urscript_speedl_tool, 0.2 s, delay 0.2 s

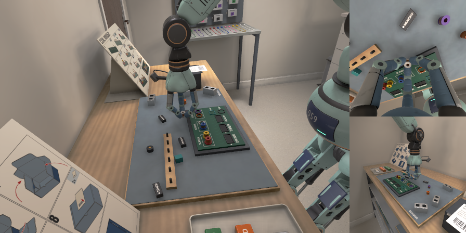R -6 359 602, 0 100 0, 83 0 56, 9, tips 0 -13 145, 11 6 145, -11 6 145. Base. Camera 417, -5 52 85, 100 9 0

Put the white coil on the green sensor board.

speedl(in_tool([-0.075, 0.041, 0.014, 0.00, 0.00, 0.00]), a=5)
rq_move(255)
set_thumb([0.000, 0.000, 0.000])
set_index([0.000, 0.000, 0.000])
set_middle([0.000, 0.000, 0.000])
set_base([0.000, 0.000, 0.00])
